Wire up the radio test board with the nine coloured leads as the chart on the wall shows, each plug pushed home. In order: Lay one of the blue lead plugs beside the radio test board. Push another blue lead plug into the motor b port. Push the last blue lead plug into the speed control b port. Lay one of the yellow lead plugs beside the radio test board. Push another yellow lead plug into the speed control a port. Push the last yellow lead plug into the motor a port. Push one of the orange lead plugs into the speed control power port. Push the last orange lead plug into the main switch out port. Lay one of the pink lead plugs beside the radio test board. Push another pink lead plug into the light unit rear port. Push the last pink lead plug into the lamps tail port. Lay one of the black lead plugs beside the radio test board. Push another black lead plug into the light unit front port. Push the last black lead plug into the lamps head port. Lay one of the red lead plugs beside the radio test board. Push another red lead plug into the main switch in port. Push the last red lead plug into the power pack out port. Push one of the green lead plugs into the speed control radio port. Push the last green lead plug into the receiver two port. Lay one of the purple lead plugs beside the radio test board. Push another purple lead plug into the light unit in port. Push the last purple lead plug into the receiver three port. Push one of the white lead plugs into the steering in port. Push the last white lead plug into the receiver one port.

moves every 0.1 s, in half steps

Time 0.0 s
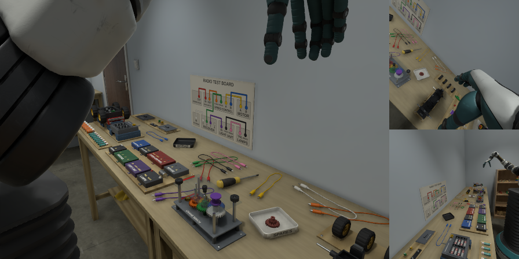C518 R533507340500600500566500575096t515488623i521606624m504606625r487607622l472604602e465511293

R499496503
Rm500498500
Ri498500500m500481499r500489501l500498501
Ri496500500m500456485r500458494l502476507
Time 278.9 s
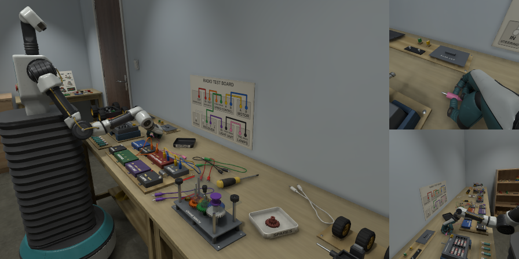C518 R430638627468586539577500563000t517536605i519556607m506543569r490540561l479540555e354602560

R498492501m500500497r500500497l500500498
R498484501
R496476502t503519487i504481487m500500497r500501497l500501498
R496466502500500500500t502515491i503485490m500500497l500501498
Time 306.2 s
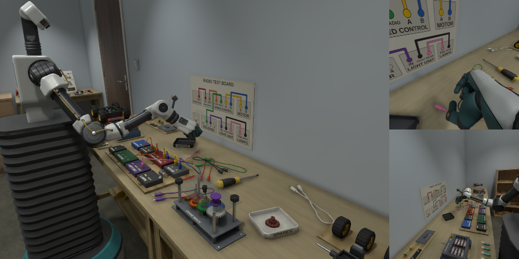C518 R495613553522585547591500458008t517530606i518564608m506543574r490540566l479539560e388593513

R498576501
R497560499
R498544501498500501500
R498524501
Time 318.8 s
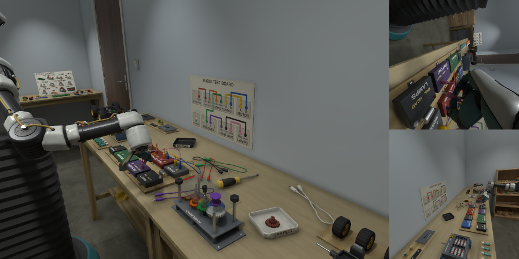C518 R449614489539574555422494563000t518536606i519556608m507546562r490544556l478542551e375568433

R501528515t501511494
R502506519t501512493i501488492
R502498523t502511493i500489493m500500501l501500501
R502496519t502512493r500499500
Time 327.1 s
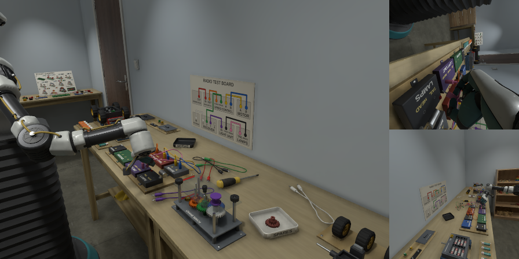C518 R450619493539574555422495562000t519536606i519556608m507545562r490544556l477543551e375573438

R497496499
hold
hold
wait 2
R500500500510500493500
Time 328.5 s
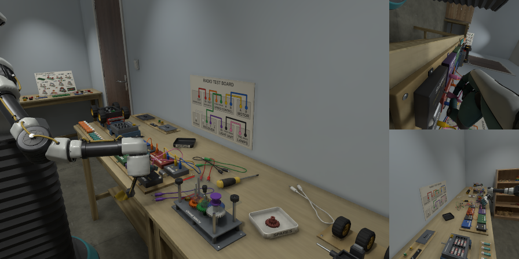C518 R453622492551548572421493561000t519536606i519556608m507545562r490544556l477543551e374574438

R496498502500500500500
hold
hold
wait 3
R498498505
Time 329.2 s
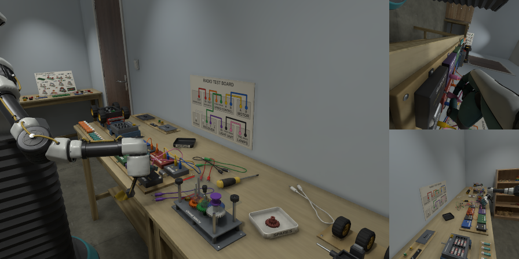C518 R453622492550548572421492560000t519536606i519556608m507545562r490544556l477543551e374574438

R499500507
hold
Rt500511494m500500501l501499500
hold
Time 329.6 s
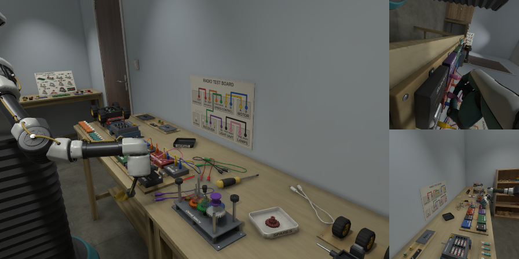C518 R453622493550548572421492560000t518536606i519557608m507545562r490544556l478542551e375575439

hold
R500496504
R502496508
R502498508
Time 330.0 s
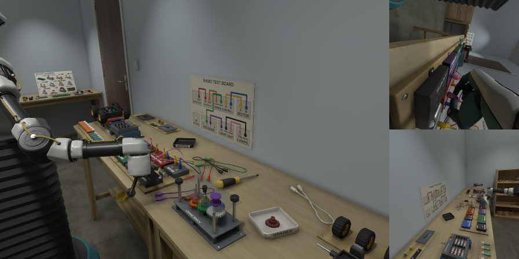C518 R454622493550548572421492560000t518536605i519557608m507545563r490544556l478542551e375575440

R499500503t501513493i502487492
R496500497
R497500493t502515492i502485491
R496500491t503517490i500483489
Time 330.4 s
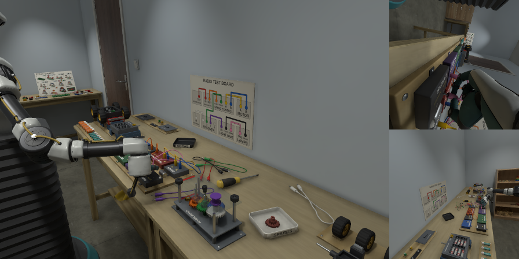C518 R454622494550548572421492560000t516536605i523556608m507545563r490544556l478542551e375575440

R495498489t504513493i500487492m500500499
R491496491496500502500i502486491
R488494494492500506500t505516491i504484489
R487496495490500507500t504518489i504482487
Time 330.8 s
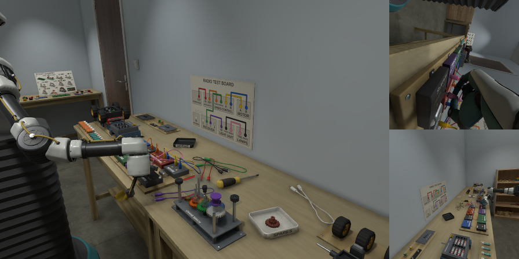C518 R453622492550549571421493561000t517536606i519557609m507545562r490544556l478542551e374574438

R488496494490500507500t504521487i504480485m500500501
R488496494490500507500t503518489i504482487
R491496495490500507500t503514492i503485490m500501500r500500499
R493496499t502511495i502488493
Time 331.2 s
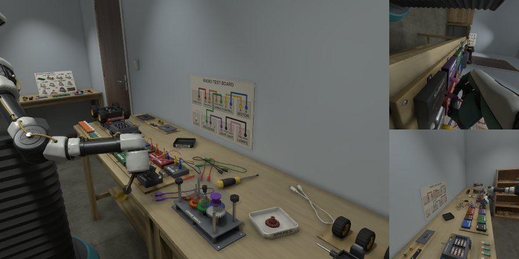C518 R451623490547557567421493561000t517536606i519557609m507545562r490544555l478542551e374573436

hold
Rt502511494m500499500
R498494501
hold
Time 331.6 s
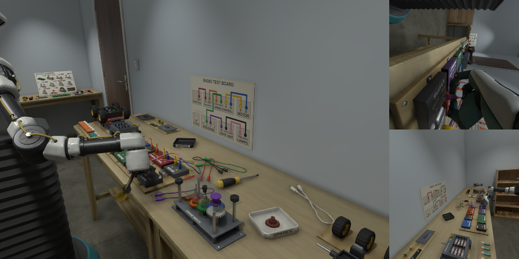C518 R451623490546558567421493561000t517535606i526554608m507545562r490544555l478542550e373573436

hold
Rt504512493i495490493r500500501
hold
hold
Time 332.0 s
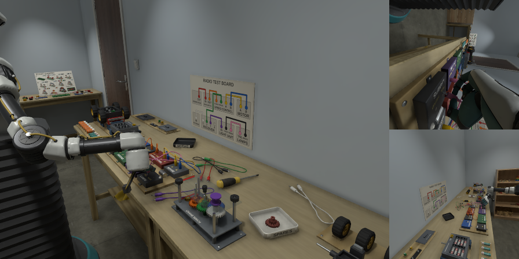C518 R451622490546558567421493561000t518535606i518556608m507545562r490543556l478542550e373573436

Rt503512493i502490494
hold
hold
hold
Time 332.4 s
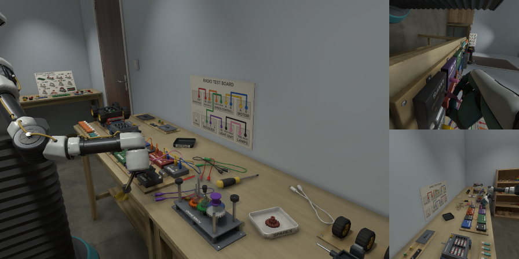C518 R451622490546558567421493561000t520535606i518556608m507545562r490544556l478542551e373573436

hold
hold
hold
R497500504
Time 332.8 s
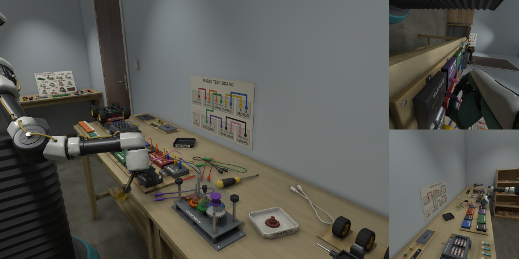C518 R451622490546558567421493561000t520535606i519556608m507545562r490544556l478542551e373573436

R498502505
R498504505
R499506503t501513493i503489493
R498506501t501516491i503486491
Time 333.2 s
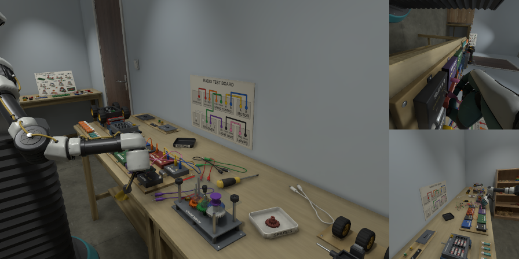C518 R451623491546558567421493561000t520535606i518556608m507545562r490544556l478542551e374574437

Rt502518489i504484489
Rt502520487i504482487
Rt502523485i505480485
Rt503524483i506478483
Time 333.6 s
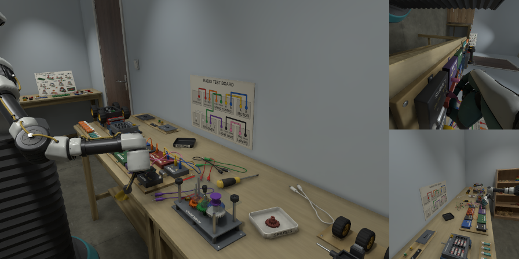C518 R451623491546558567421493561000t519535606i519556608m507545562r490544556l478542551e374574437

hold
hold
hold
hold
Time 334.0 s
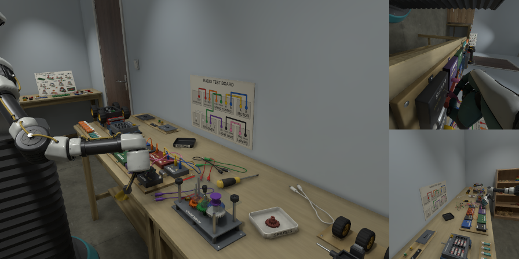C518 R451624491546558567421493561000t519536606i518556608m507545562r490544556l478542551e374574437

hold
hold
hold
hold
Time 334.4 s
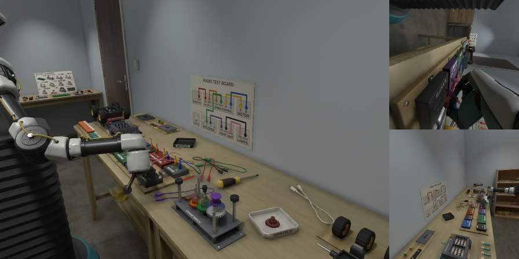C518 R451624491546558567421493561000t520536606i519556608m507545562r490544556l478542551e374574437

hold
hold
hold
R496502497
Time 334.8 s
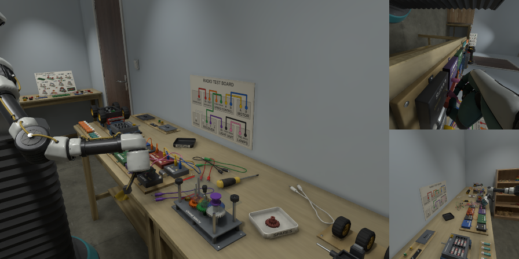C518 R451624491546558567421493561000t520536606i519556608m507545562r490544556l478542551e374574437

R496506495
R496512497
R499518498
Rt501523483
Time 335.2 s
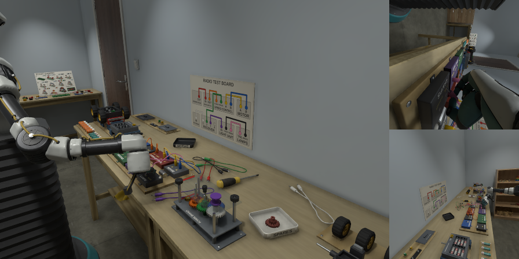C518 R452625491546558567421493561000t520536606i518556608m507545562r490544556l478542551e374574439

R496512495
hold
Rt501520488i505479484
Rt501515492i503485491m500501499r499500499
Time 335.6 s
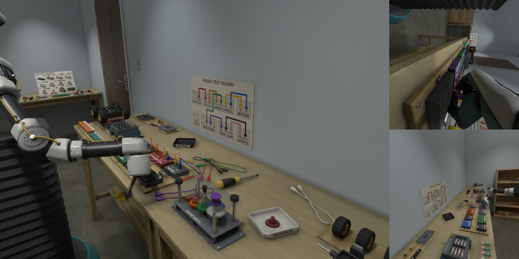C518 R451627490546558567421493561000t519541603i520551606m507545562r490544556l478542551e374575439

Rt500511495i502489494r499501498l500501499
Rt500508496i502491495
Rt500510495i502490494
Rt500509495m500499501r500499500l500500501
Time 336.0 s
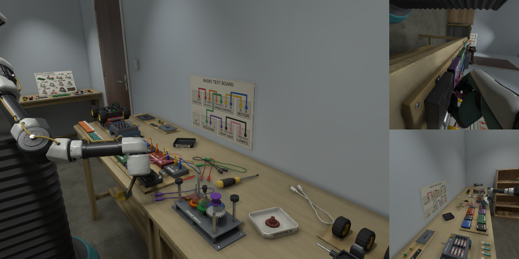C518 R451627490546558567421493561000t519541604i519551607m507546561r489544555l478543550e374575439

Rt499505497i501495496m500498503r500499501
R496496502t499496500i500506499m500498509r500498504l501499504
Rt498489502i498513501m500499507r500498506l501497506
Rt499489503m499500509r500498510l501498505
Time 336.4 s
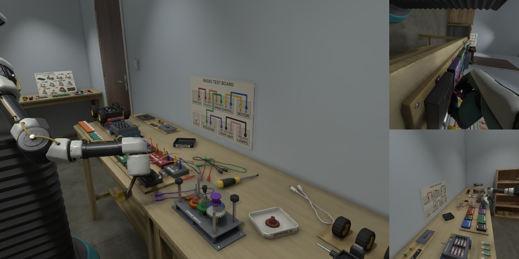C518 R451627490546558567421493561000t518537605i519558608m507543568r490542559l478541554e374575439

Rt500492502i499509500m499500508
Rt500497500m500501507l501500502
Rm500501505
Ri500499498l500500502
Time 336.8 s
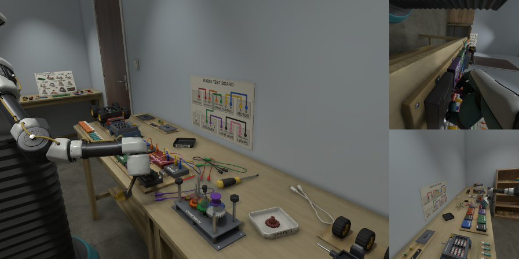C518 R451627490546558567421493561011t518530606i518568610m506543574r490541566l478540557e374575439

Ri500497497
Ri500496496
R496496502i500495496
R495496504i500494496
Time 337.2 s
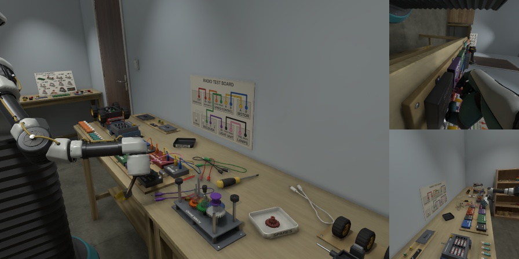C518 R451627490546558567421493561012t517529606i517569609m506543575r490541566l478540558e374575439

R494496505i500494496
Ri500493496
Ri501493496
Ri501493496
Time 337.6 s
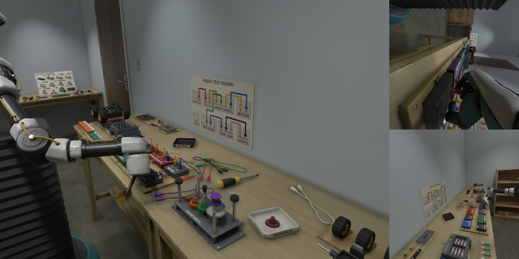C518 R451627491547558567421493561010t517529606i517567608m506543574r490541566l478540558e374575438

Ri501493496
Rm499502503
hold
Ri501494495
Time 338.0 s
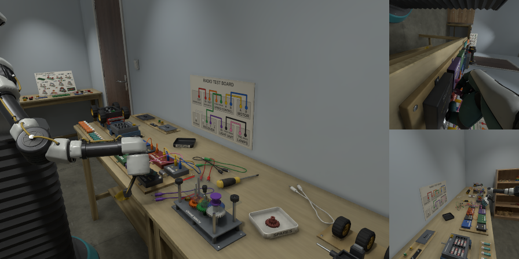C518 R451627491546558567421493561010t517529606i517565608m506543573r490541566l478540558e374575438

Rm500502504
Rt500504500i500497497m500501503l501499501
Rt500505500i500499499m500501502
Ri500499500m500500502
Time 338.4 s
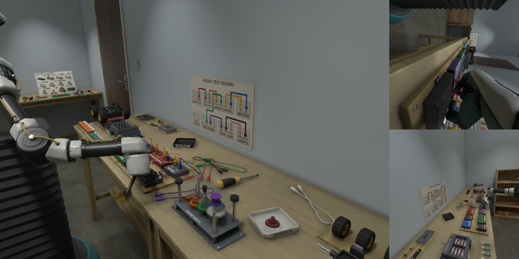C518 R451627491546558567421493561008t517531606i517565608m506543573r490541566l478539559e374575438

hold
Rt500501500i500499499
Rt500501500
Rt500499499i501495497m500501501
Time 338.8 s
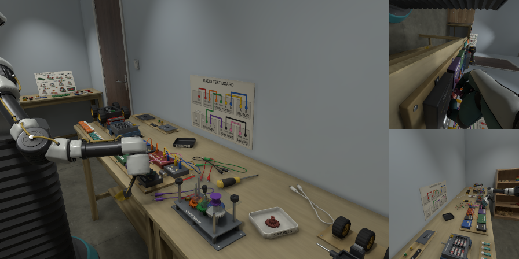C518 R451627491546558567421493561005t517535606i517566609m506543573r490541566l479539559e374575438

Rt501507495i502487493m500501498r500500497l500500498
Rt502515490i504480488m500500497l501500497
Rt503520488i505478485m500500497r500500497
Rt502515492i503485489m500500497r500500497l501501497
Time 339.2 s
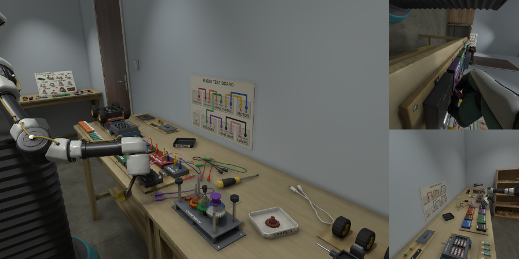C518 R451627491546558567421493561000t519541601i519555605m506543568r490540564l479539557e374575438

Rt502516492i504484489m500500497r500500497
Rt502517490i503484489m500501498r500500497l500500498
Rt502517489i504483488m500501498r500500497l500500498
Rt502519487i504481487l500501498
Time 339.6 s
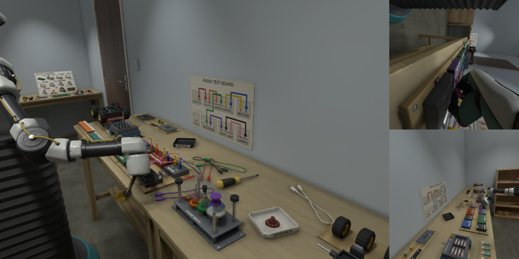C518 R451627491546558567421493561000t519544603i519554606m506545564r490540560l479540554e374575438

Rt503519486i505480486m500500499r500501497l500501498
Rt503520486l500501498
Rt503521485i505479485r500501498
Rt503521484i505479484r500501499l500501499
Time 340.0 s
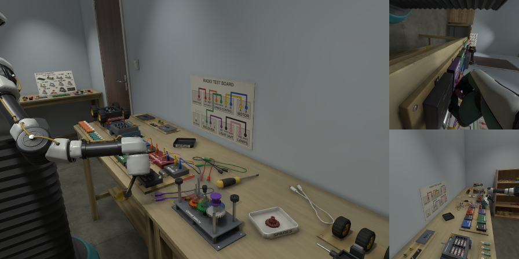C518 R451627491546558567421493561000t519544605i519553607m506545563r490541557l478541551e374575438

R497478499i505479483r500501499
R497448499t503522483i505478483r500501499
R501418502r500501499
R507398510
